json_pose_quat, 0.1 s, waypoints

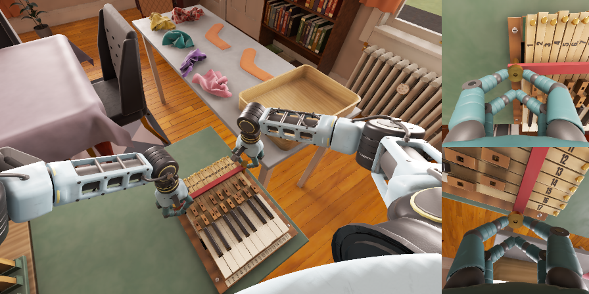R 484 -302 84, 3 -7 -100, 89 46 0, 19, tips 19 -17 130, 19 18 130, -19 4 126, -19 -6 127. L 415 -19 84, -8 -1 -100, 13 -99 0, 18, tips 18 17 130, 19 -17 130, -19 -4 126, -19 6 126. Base. Camera 123 -33 729, 56 -25 -79, -41 -91 0
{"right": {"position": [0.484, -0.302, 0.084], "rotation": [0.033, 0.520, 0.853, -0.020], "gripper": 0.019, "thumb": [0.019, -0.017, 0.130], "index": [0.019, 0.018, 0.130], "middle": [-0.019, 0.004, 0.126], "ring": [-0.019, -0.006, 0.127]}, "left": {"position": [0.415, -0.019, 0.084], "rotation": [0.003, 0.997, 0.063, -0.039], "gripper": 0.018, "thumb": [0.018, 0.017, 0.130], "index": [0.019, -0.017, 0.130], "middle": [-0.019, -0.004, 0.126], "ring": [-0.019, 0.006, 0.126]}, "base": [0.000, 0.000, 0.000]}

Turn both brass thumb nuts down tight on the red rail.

{"right": {"position": [0.475, -0.304, 0.084], "rotation": [0.026, 0.720, 0.693, -0.028], "gripper": 0.003, "thumb": [0.019, 0.005, 0.119], "index": [0.019, -0.016, 0.111], "middle": [-0.019, -0.018, 0.112], "ring": [-0.019, 0.016, 0.113]}, "left": {"position": [0.417, -0.010, 0.085], "rotation": [-0.009, 0.980, -0.196, -0.041], "gripper": 0.004, "thumb": [0.018, -0.007, 0.118], "index": [0.019, 0.020, 0.108], "middle": [-0.019, 0.019, 0.110], "ring": [-0.019, -0.018, 0.110]}}
